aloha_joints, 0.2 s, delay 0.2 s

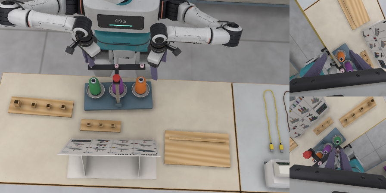R joints 129 39 -93 120 -54 93 -54, 311 -127 328, 1 0 -100, -70 -71 0, 16. L joints 117 45 -83 125 -62 104 -29, 314 179 308, 3 8 -100, 93 -37 0, 90. Torso joints 355. Base. Camera 1084 93 1677, -42 2 -91, -4 100 4
[2.037, 0.794, -1.453, 2.186, -1.079, 1.815, -0.501, 0.71, 2.243, 0.678, -1.625, 2.096, -0.940, 1.628, -0.943, 0.13, 0.355, 0.000, 0.000, 0.000]

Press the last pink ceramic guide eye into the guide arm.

[2.035, 0.794, -1.455, 2.188, -1.082, 1.812, -0.500, 0.71, 2.237, 0.685, -1.653, 2.128, -0.954, 1.592, -0.936, 0.08, 0.357, 0.000, 0.000, 0.000]
